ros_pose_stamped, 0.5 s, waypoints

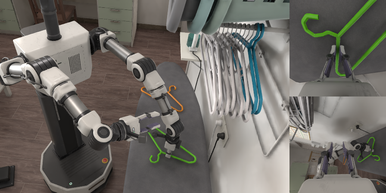R 734 37 1348, 15 97 -19, 43 -24 -87, 30. L 697 232 894, 0 -1 -100, -44 90 0, 9. Camera 1129 -423 2043, -51 51 -69, 66 74 6
right_pose: {position: {x: 0.7343, y: 0.0366, z: 1.3478}, orientation: {x: -0.762, y: -0.126, z: -0.196, w: 0.604}}
right_gripper: {position: 0.0304}
left_pose: {position: {x: 0.6968, y: 0.2325, z: 0.8943}, orientation: {x: 0.224, y: -0.975, z: 0.003, w: 0.001}}
left_gripper: {position: 0.0086}

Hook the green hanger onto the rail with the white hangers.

left_pose: {position: {x: 0.6683, y: 0.2554, z: 0.8939}, orientation: {x: 0.506, y: -0.863, z: 0.001, w: 0.001}}
left_gripper: {position: 0.0000}
